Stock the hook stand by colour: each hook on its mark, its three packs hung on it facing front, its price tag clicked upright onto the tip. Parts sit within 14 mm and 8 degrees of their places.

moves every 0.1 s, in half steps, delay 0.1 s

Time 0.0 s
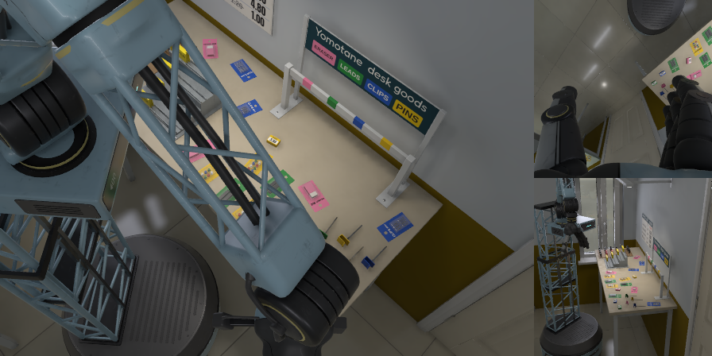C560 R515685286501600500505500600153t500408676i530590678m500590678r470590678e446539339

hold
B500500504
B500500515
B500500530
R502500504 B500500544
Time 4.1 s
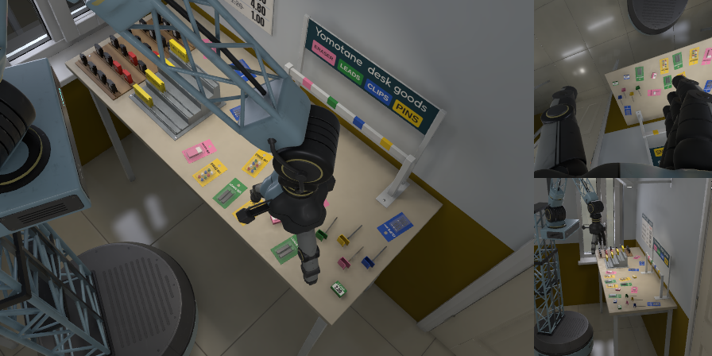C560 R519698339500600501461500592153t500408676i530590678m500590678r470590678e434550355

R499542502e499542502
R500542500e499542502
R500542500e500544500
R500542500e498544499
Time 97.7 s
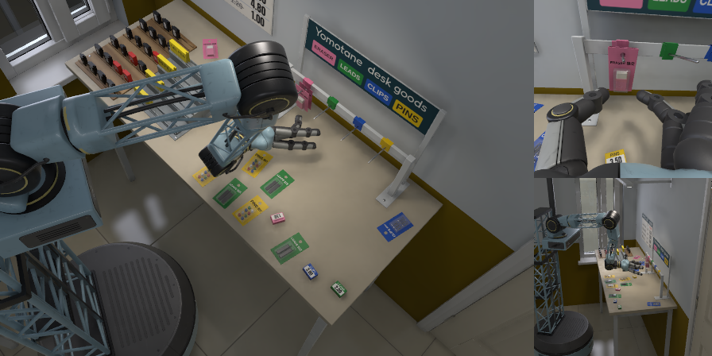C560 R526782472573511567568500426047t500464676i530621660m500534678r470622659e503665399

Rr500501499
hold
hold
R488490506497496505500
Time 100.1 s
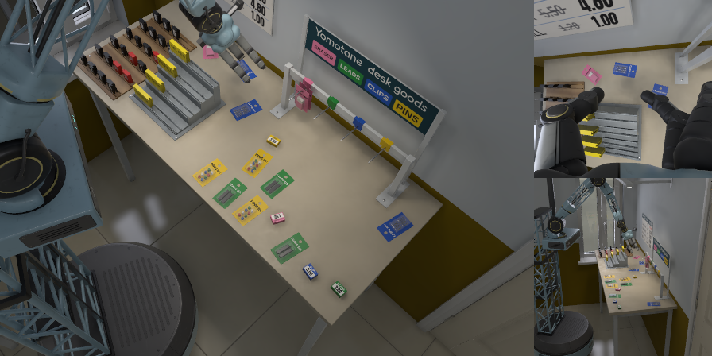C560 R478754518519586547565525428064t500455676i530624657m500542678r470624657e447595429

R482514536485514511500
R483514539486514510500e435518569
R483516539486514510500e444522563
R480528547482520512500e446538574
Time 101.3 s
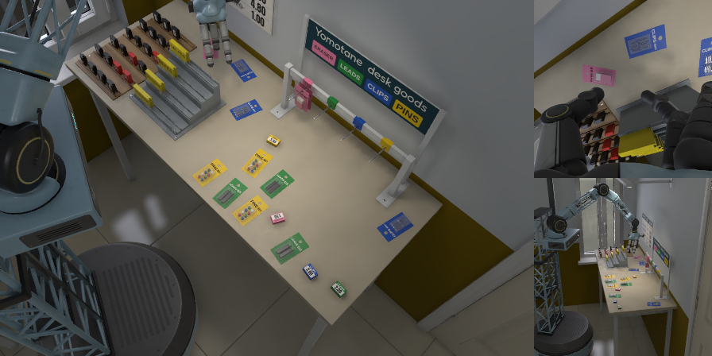C560 R463778550503600507523506403064t500455676i530624657m500542678r470624657e418631477

R479570551492512501500
R487554537494506501500
R491534523497504500500
R498516510
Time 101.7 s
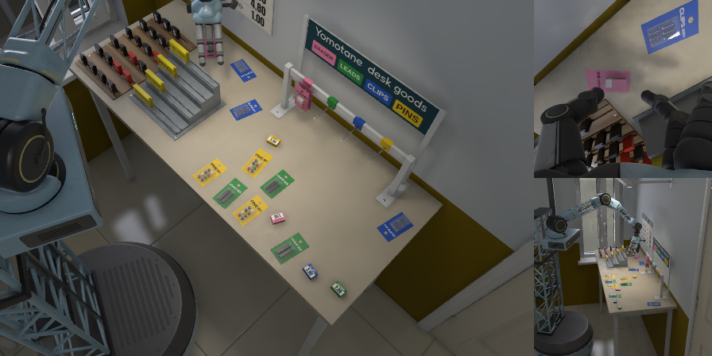C560 R458794562500600497513497401064t500455676i530624657m500542678r470624657e415653486

hold
hold
hold
hold
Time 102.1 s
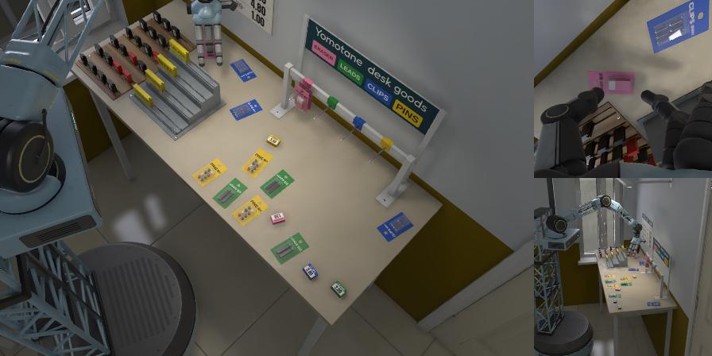C560 R458797564500600496512496401064t500455676i530624657m500542678r470624657e414656487

R500514503
R501528508501498498500
R501538508
R501534506t500501500m500499500
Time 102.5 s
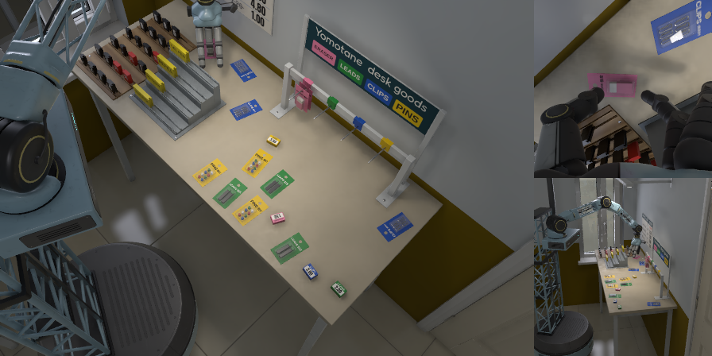C560 R458801565500600497513497401064t500455676i530624657m500542678r470624657e415659488

R501528498
R502520501
R500512500
hold
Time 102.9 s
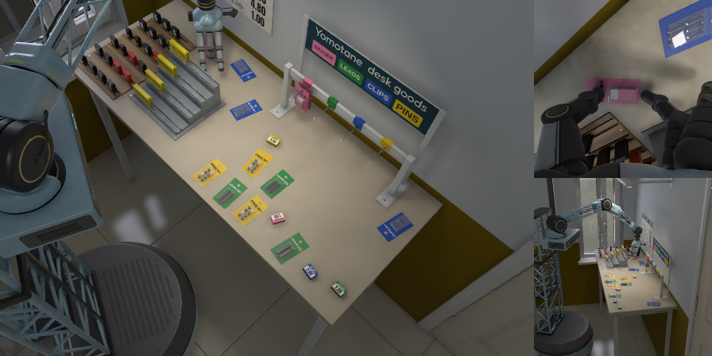C560 R458806566501600497513497401062t500457676i530624657m500542678r470624657e415664489

hold
R500502497m500496499
R500498497m500494499
Rm500495500
R501498498m500495500
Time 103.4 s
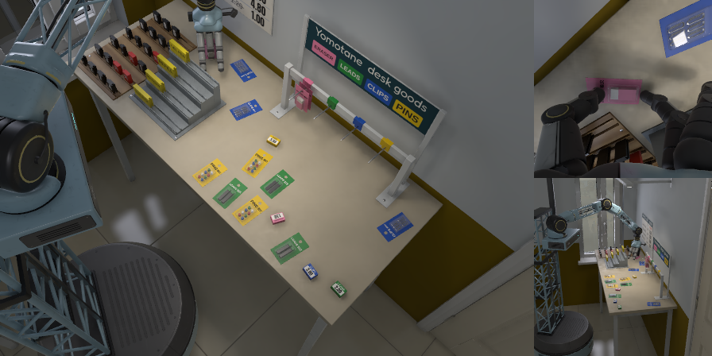C560 R458806566501600498513498401060t500457676i530624657m500540678r470624657e415663489

Rm500496500
Rm500495500
Rt500501500m500505500
Rt500502500m500507500
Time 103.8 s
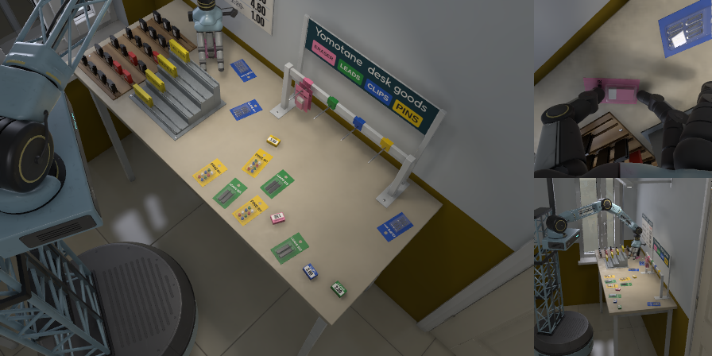C560 R458806566501600497513497401055t500456676i530624657m500534678r470624657e415663489

R500498500m500508500
Rm500503500
Rt500502500m500498500
Rt500505500m500495500
Rt500505500m500495500
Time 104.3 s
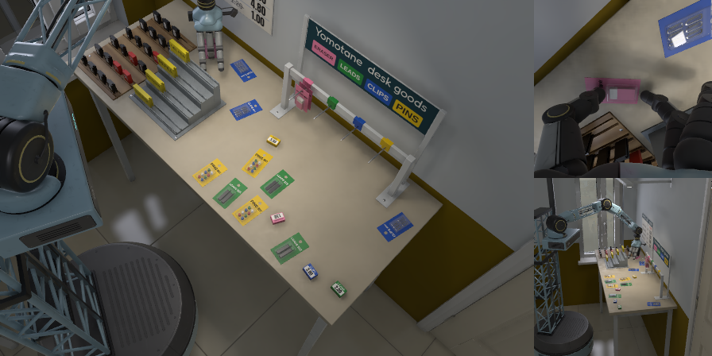C560 R458806566501600497513497401060t500458676i530624657m500540678r470624657e415663489

Rt500505500m500495500
Rt500501500m500499500
Rt500503499i500499501m500495499r500499501
Rt500506499i500495504m500490498r500495505
Rt500509498i500493506m500486497r500493506
Rt500508498i500493506m500487497r500493506
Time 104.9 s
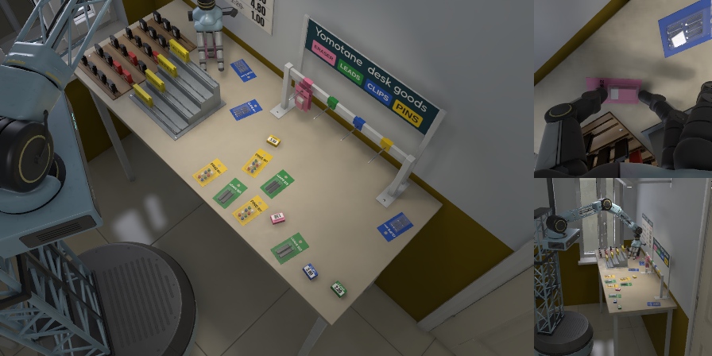C560 R458806566501600497513497401052t500461676i530623658m500537678r470624658e415663489

Rt500509498i500492506m500487497r500492506
Rt500509498i500492506m500487497r500492506
Ri500492506r500492506
Ri500492505r500492505
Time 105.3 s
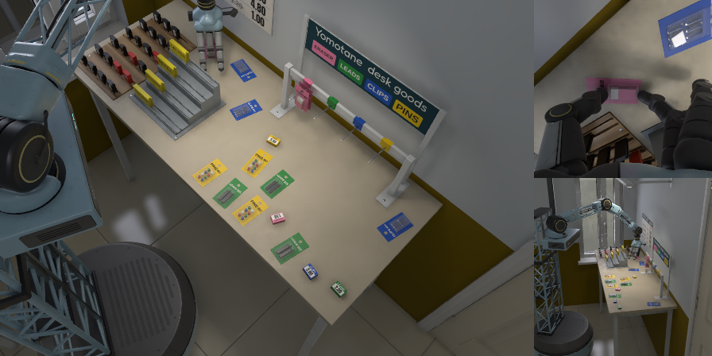C560 R458805566501600497513497401050t500462676i530615665m500535678r470616664e415663489

R500496497i500492505r500492505
R500480497r500493504
R501460496497500500500t500508499i500494503m500488498r500492504
R503440485493502500500t500505499i500497501m500495499r500496502
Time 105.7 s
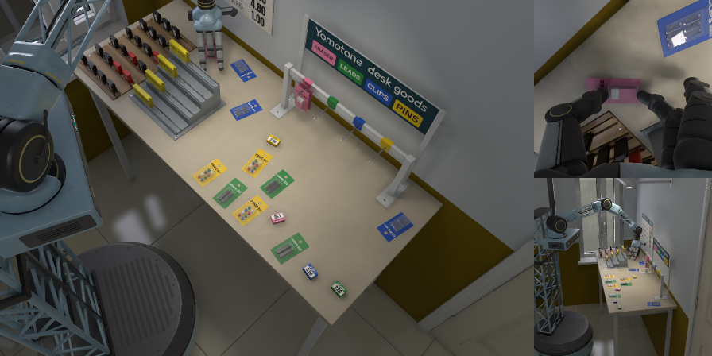C560 R458804566501600497513497401043t500464675i530605672m500531677r470605671e415662489

R505428472487502501500t500505500m500496500
R506414453480504501500t500498501i500523484m500504502r500524483
R507424451478504500500t500501501m500500502
R503456471486502500500t500502501m500499502
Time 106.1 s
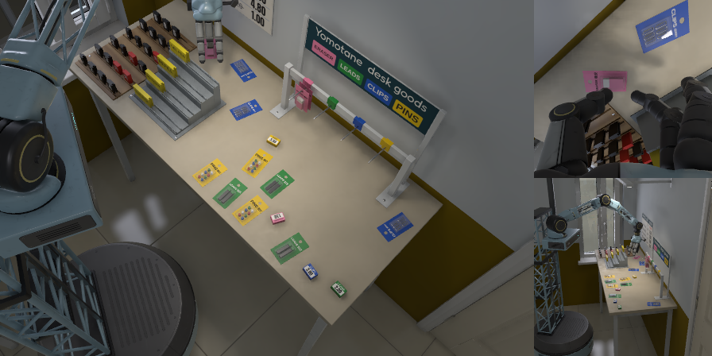C560 R459790560500599489511489401030t500471675i530606671m500524676r470605671e413652487

hold
Rt500504500m500496500
Rt500504500m500495500
Rt500504500m500495500
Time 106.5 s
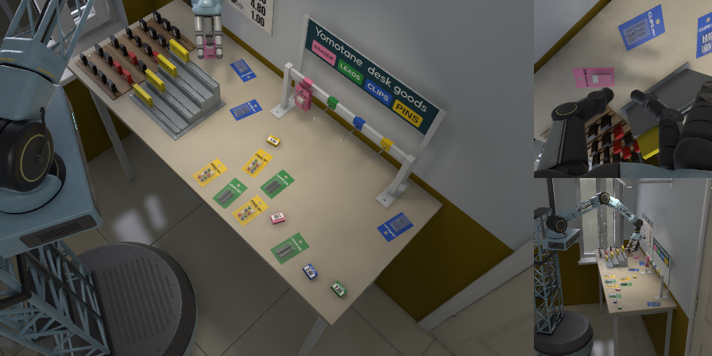C560 R459785556500599483510483402028t500472675i530624658m500523678r470624657e412650486

Rt500504500m500496500
Rt500504500m500495500
Rt500504500m500495500
Rt500504500m500495500
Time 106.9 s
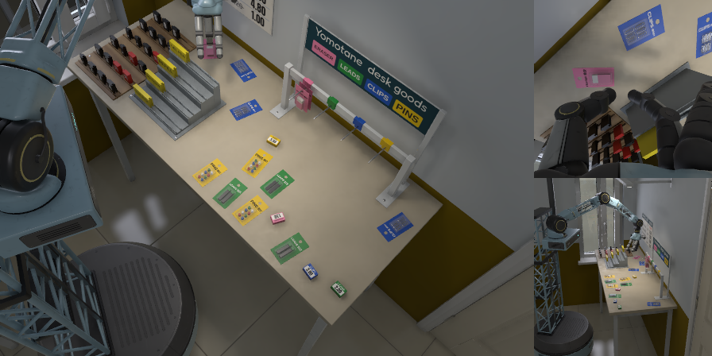C560 R459785556500598483510483402018t500476675i530624657m500518678r470625657e412650486

Rt500504500m500495500
Rt500504500m500495500
Rt500504500m500495500
Rt500504501m500495500
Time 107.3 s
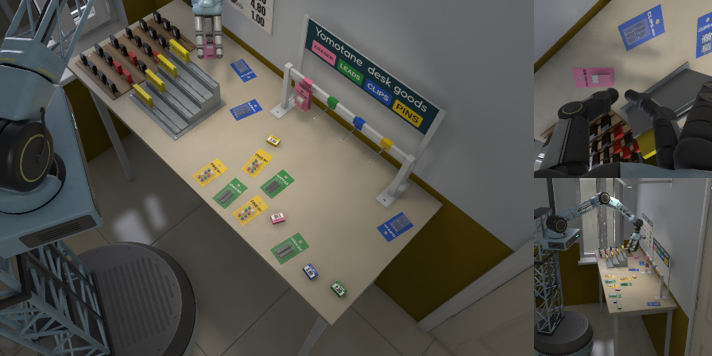C560 R459785556500598483510483402008t500481675i530624657m500512678r470625657e412650486

Rt500502501m500499500
R498504506503498500500t500497500m500508500
R496512519508492496500t500493500m500513500
R493526531512492496500t500490500m500515500
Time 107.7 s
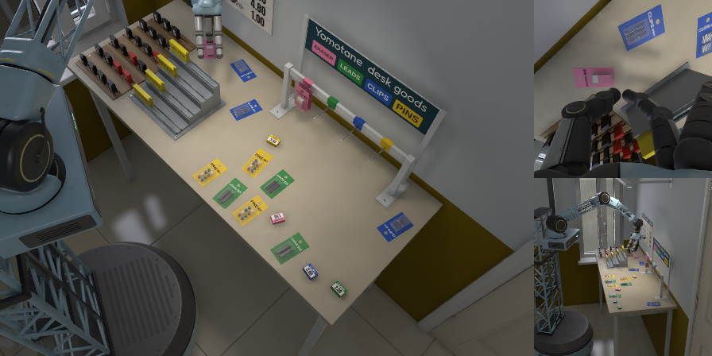C560 R459785557500599483511483402003t500483676i530624657m500510678r470625657e412650486

R489542536518496498500t500488500m500514500
R494548533519500501500t500487500m500513500
R500542524515502503500t500487500m500512500
R502526514t500487500m500512500
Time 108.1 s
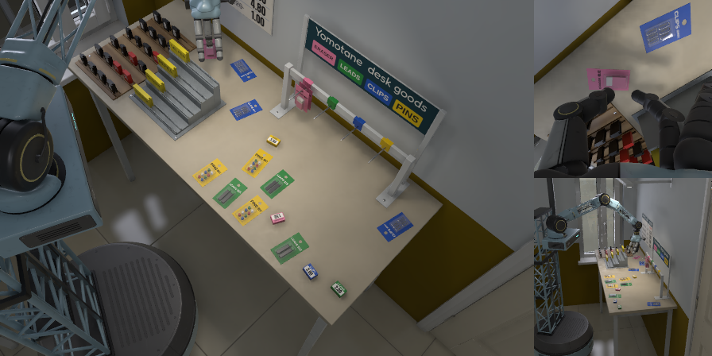C560 R458793564502600494514493401032t500472676i530624657m500527678r470625657e412653487

R501512506503502502500t500487500m500512500
Rm500509500
Rm500506500
hold
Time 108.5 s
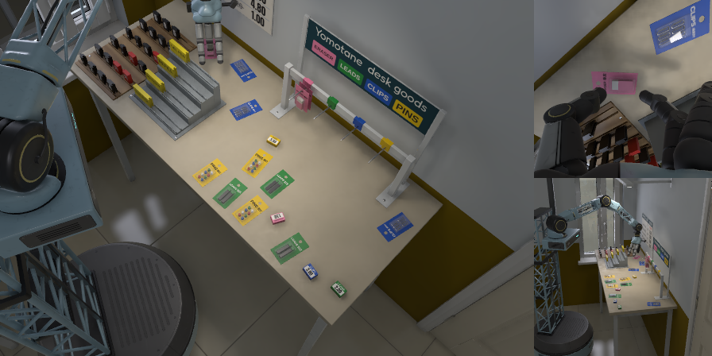C560 R458796566501600497513497401056t500459676i530624657m500539678r470625657e414656487

hold
hold
R500502500
R500516500
R501530498
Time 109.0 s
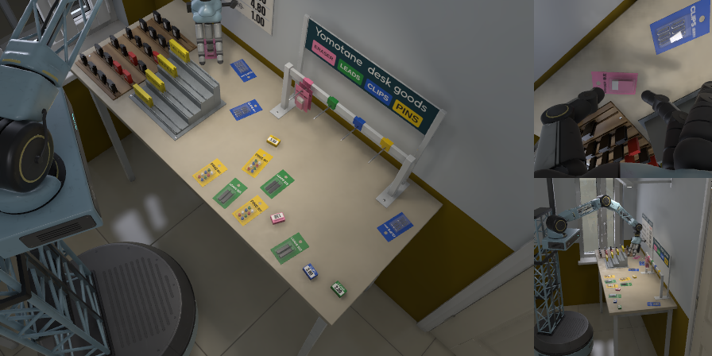C560 R458796566501600497513497401064t500456676i530624657m500543678r470625657e414656487

R501540498
R501538498t500501500m500499500
R498532499t500503499i500499500m500495499r500499501
R500522500t500501500i500500499m500499500r500500501
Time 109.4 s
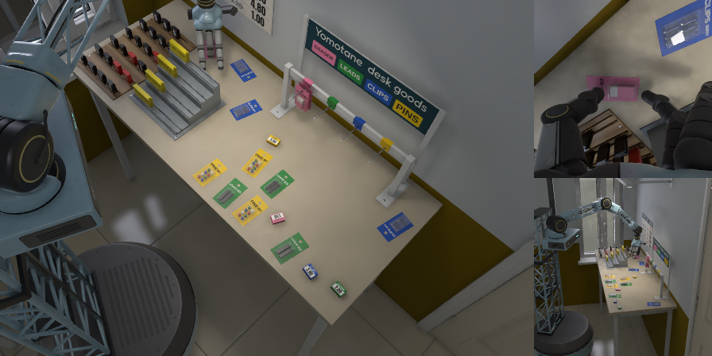C560 R458804565500600496513496401064t500456676i530624657m500543678r470625657e415662489

R500512500i500501499
hold
hold
R500500497t500503500m500496500r500501499
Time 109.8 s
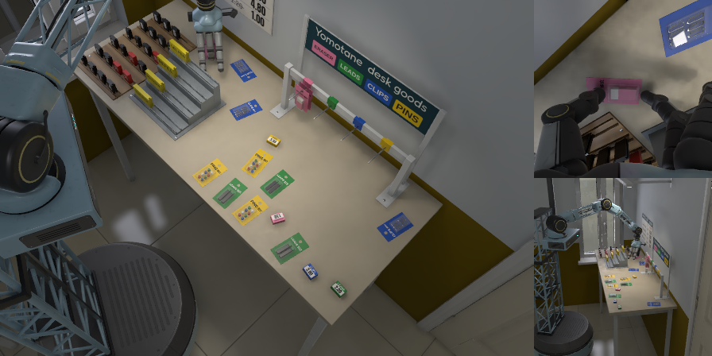C560 R458806566501600497513497401061t500457675i530625656m500541678r470624658e415664489

R500496497t500505500m500495500
hold
Rt500505500m500495500
Rt500501500m500499500
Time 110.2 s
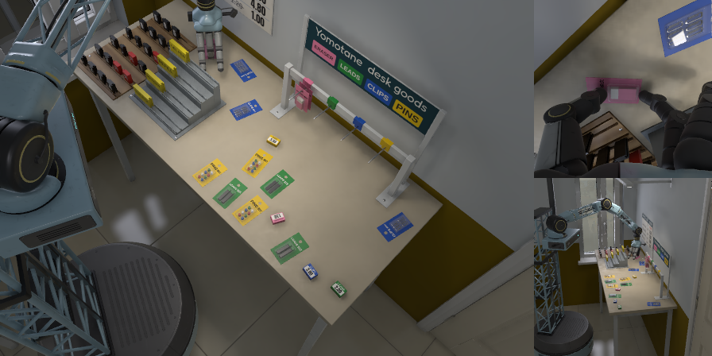C560 R458806566500600497513497401054t500461676i530625657m500538678r470623659e415663489

Rt500503500i500497502m500493499r500501499
R501496498t500506499i500493506m500489498r500497503
R501478498t500508499i500493506m500486497r500492506
R502454494497500500500t500508498i500492506m500488497r500490508
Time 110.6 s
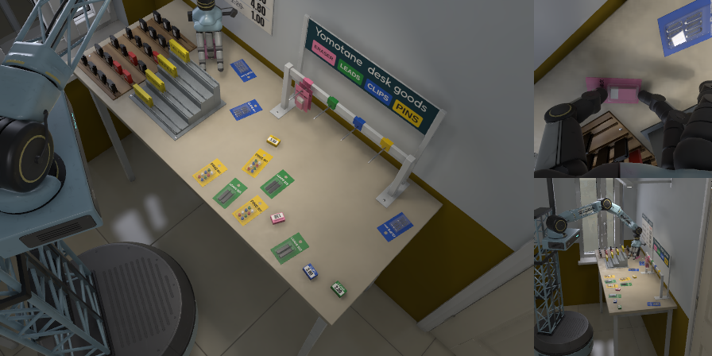C560 R458805565501600497513497401052t500461676i530621660m500536678r470621660e415663489

R504430481492502497500t500510498i500492506m500487497
R505418465485504494500i500492506m500487497r500492505
R509406445477508491500i500492505r500494504
R513398429469512488500i500492505r500495503
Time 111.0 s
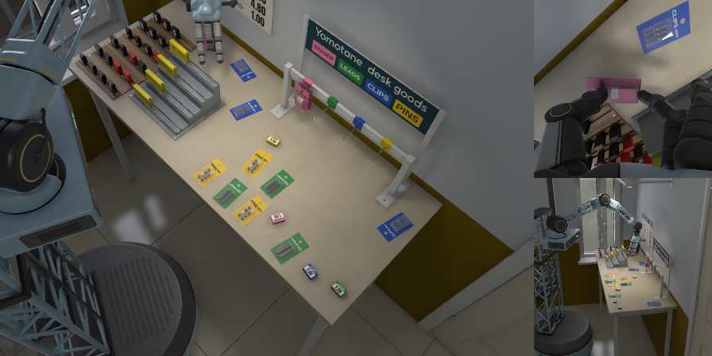C560 R458791560503599490511490401050t500462676i530612667m500536678r470610669e412654487

R521396414469518486500i500492505r500493504
R526404403471526482500i500492505
R534420395477536481500i500492505r500494503
R543438386482544480500i500494503r500495503
